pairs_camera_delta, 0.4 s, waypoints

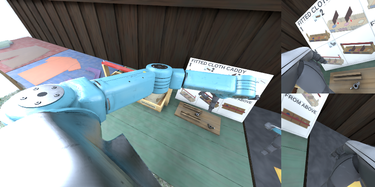R 543 216 422, 0 70 71, 88 -33 33, 71, tips 15 -12 123, 15 106 124, 6 43 75. L 350 42 551, 0 70 71, 2 71 -70, 72, tips 15 12 123, 15 -106 124, 6 -44 74. Base. Head 49 45. Camera 1374, 0 -70 -71

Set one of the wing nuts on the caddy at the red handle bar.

R: position x=-2 y=-3 z=+1 grip=-16 thumb thumb_x=+0 thumb_y=+12 thumb_z=+1 index index_x=+0 index_y=-12 index_z=+1 middle middle_x=+0 middle_y=+0 middle_z=+1 | L: position x=-1 y=+16 z=+17 grip=-21 thumb thumb_x=+0 thumb_y=-17 thumb_z=+2 index index_x=+0 index_y=+11 index_z=+2 middle middle_x=+0 middle_y=+0 middle_z=+1 | base forward=+0 left=+0 turn_left=+0.0
